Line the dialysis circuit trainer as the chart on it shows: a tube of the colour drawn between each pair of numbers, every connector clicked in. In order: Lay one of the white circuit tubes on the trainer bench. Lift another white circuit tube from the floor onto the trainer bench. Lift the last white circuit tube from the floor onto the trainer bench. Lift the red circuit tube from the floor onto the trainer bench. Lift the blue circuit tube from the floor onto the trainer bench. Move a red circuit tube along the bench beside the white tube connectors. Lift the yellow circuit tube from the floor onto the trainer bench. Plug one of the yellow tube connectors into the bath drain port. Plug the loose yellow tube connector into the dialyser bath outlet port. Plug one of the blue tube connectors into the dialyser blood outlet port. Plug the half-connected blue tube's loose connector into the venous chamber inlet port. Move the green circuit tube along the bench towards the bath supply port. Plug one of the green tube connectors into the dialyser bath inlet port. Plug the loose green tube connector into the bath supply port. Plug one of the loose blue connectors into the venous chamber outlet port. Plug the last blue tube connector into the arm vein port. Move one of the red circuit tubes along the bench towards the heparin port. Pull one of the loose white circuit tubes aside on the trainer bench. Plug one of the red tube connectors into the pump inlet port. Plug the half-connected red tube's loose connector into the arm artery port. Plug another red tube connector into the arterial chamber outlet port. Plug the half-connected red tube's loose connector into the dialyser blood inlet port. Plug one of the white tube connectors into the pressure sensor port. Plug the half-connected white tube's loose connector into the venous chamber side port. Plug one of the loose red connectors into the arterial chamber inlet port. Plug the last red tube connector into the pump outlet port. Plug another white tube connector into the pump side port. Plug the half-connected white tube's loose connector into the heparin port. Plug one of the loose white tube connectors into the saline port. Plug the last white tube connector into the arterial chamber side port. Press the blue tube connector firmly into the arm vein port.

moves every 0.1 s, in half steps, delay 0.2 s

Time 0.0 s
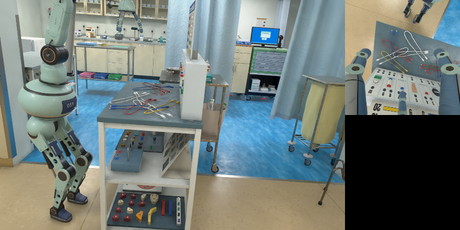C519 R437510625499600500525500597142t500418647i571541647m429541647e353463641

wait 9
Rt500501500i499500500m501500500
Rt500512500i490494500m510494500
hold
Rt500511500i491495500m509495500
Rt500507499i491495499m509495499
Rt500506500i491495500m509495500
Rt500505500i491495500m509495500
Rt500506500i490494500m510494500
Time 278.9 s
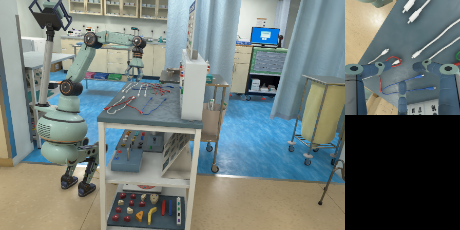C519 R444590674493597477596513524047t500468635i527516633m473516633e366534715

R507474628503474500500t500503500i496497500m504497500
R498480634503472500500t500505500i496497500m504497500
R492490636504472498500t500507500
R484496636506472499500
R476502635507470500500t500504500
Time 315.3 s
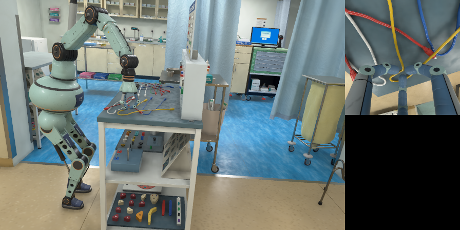C519 R446611587499600490557492418018t500482636i515509636m486508638e393495637

Rt500494501i507504503m492504503
Rt500494500i507504503m492504503
Rt500496500i506504503m492504503
Ri505503502m492504502
Rt500499501i504502502m494504502
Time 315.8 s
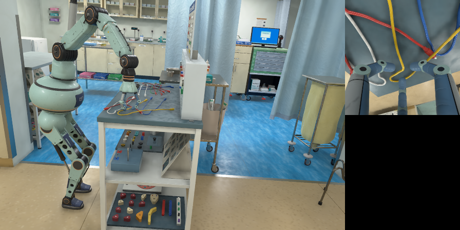C519 R446611587499600490557492418041t500473637i525514641m475514643e393495637

Rt500497503i503502502m495503502
R500498500t500497505
R499484502t500497504i502501502m497502502
R500468503t500496504i503501502
R501448506t500494504i503501502
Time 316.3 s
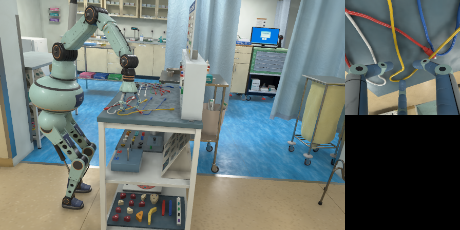C519 R446610588500600490557492418052t500469642i529517644m468518646e393494638

R500436507t500494503i503502501
R500440507t500494503i503502502
R499458504
R502478501502500501500t500498501
hold
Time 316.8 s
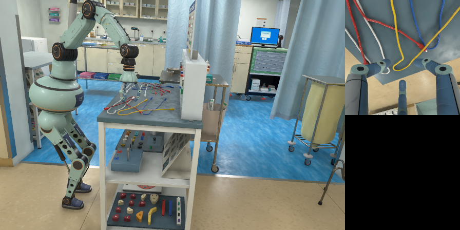C519 R446596589500599490557492418062t500461647i534519646m466520647e389488642

hold
hold
R509494504t500500495i498499493m501500493
R523488506t500505491i493496486m506496486
R544490511502496497500t500508487m506496487
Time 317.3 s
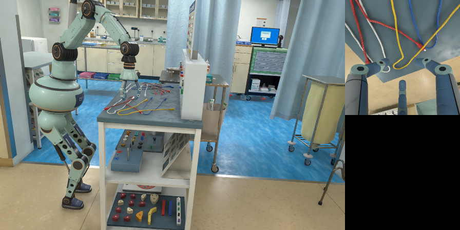C519 R447595589499600491557493418062t500461646i534519646m467519646e389488642

R563494515504492491500t500510490i493496492m508496492
R578500518508484481500t500507494i492495497m509495497
R585504521512478472500t500504498i491495499m511494499
R585508521516474467500t500503499i495497499m505497499
R584512520517472466500t500505500i495498500m504497500
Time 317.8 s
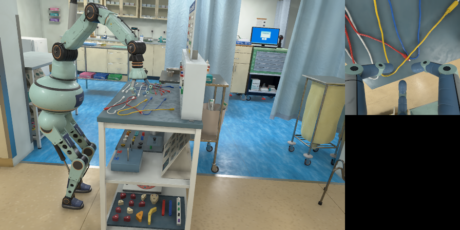C519 R464594594512599497565490424036t500472633i522512633m479512633e393493641

R582516519517470463500t500506500i496498500m503498500
R582518519517470463500t500505500
R580524518515472464500t500504500
R576530517516474467500t500504500
R562534517513480475500t500503498i495497497m505497497
